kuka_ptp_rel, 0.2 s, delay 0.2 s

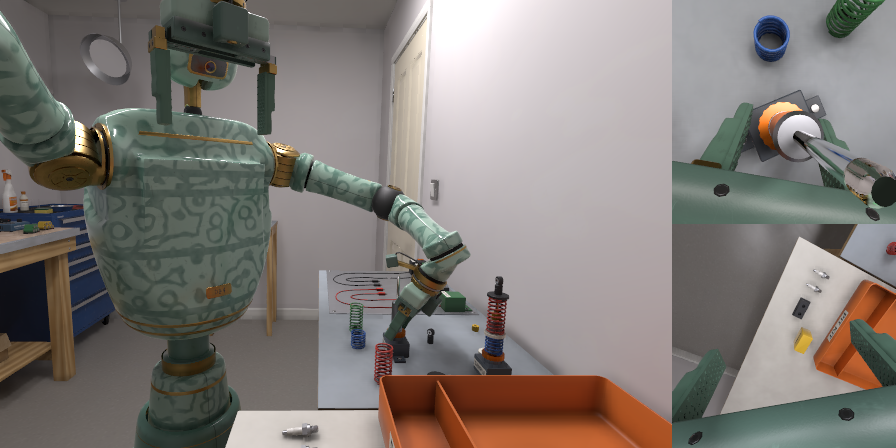R joints 134 32 -102 87 -102 127 -164, 451 -169 1304, 0 0 -100, 11 99 0, 110. L joints 73 41 -86 76 136 -118 85, 434 263 914, -46 -8 -89, -18 98 0, 54. Torso joints 386. Base. Camera 856 -404 1242, -67 73 -13, 73 68 3

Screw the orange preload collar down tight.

R: PTP_REL {A1 -0.05, A2 0.05, A3 -0.07, A4 -0.11, A5 -0.02, A6 -0.03, A7 -0.16}
L: PTP_REL {A1 -1.69, A2 4.78, A3 1.09, A4 4.79, A5 -3.03, A6 10.28, A7 9.60}
